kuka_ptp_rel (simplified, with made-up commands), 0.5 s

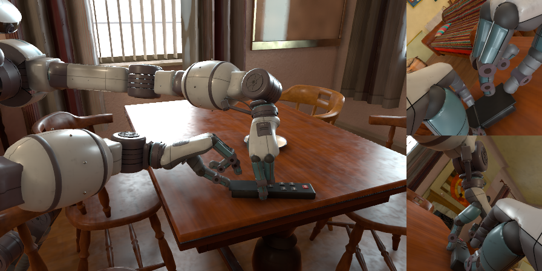R joints 128 51 -100 114 -7 -60 99, 915 -147 51, 74 4 -68, 67 5 74, 9, tips 21 37 154, 24 77 155, 9 54 93. L joints 128 2 -76 38 105 -69 -58, 994 -144 21, 10 -2 -100, -6 100 -3, 27, tips 21 -25 153, 22 -88 154, 9 -55 79. Torso joints 176. Camera 930 -784 403, -12 92 -37, 99 12 0

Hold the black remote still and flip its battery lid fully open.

R: PTP_REL {A1 -0.70, A2 0.35, A3 0.50, A4 0.54, A5 -2.98, A6 -0.62, A7 1.06}
R: GRIP(0.0)
R: SET_thumb({thumb_x 1.2, thumb_y 2.4, thumb_z -1.4})
L: PTP_REL {A1 -0.17, A2 0.07, A3 0.01, A4 0.17, A5 -0.10, A6 0.14, A7 0.02}
L: GRIP(11.6)
L: SET_thumb({thumb_x -1.0, thumb_y 0.1, thumb_z 0.0})
L: SET_middle({middle_x 0.0, middle_y -1.0, middle_z -0.9})
